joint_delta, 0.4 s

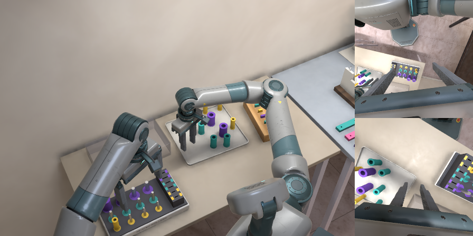R joints 96 52 -85 109 -83 98 -119, 566 -297 131, 0 0 -100, 7 100 0, 43. L joints 145 32 -88 101 144 -108 80, 369 132 488, 0 0 -100, 0 100 0, 128. Torso joints 612. Base. Camera -198 573 1550, 46 -49 -74, -76 -65 -4

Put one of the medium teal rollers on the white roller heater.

R498625485496486496432500 L499500500502499501500500 T501 B500500500
